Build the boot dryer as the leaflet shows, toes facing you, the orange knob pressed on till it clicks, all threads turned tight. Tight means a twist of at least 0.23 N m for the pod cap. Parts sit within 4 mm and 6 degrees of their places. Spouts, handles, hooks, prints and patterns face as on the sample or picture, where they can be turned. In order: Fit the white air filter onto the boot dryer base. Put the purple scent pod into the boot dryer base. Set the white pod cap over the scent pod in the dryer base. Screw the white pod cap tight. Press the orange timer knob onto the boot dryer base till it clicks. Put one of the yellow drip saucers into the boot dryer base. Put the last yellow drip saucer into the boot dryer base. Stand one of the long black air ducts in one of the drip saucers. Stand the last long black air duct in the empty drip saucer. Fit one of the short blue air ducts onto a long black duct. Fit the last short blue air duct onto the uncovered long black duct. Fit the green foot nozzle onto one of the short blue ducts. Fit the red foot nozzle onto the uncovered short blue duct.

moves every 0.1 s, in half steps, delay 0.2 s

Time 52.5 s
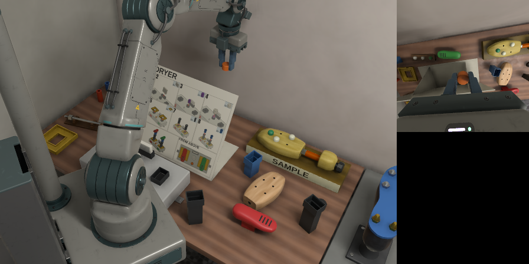C543 R523694535500600500581500442026e473612468

hold
B499500501
B490500510
B475499525
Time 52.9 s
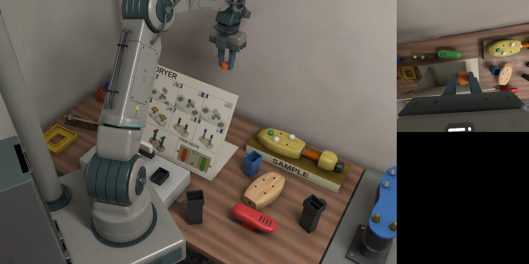C543 R523693535500600500581500442026e472611467

R493496499 B461498542
R487494499 B454498549
B455498546
B464499535
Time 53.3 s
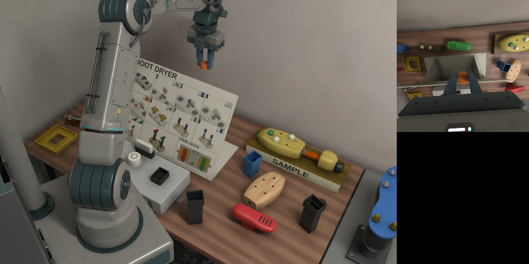C543 R500693536500600500586500449026e460611464

B481499518
R507502501
hold
hold
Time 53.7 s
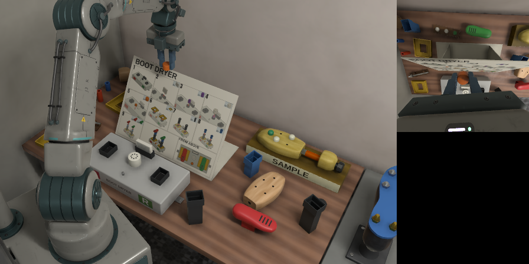C543 R476693533500600500590500457026e439611457

hold
hold
hold
hold
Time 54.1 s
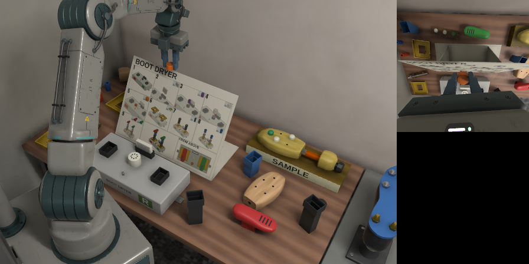C543 R478693533500600500590500457026e440611458

hold
R490512482
R479526461
R466538440
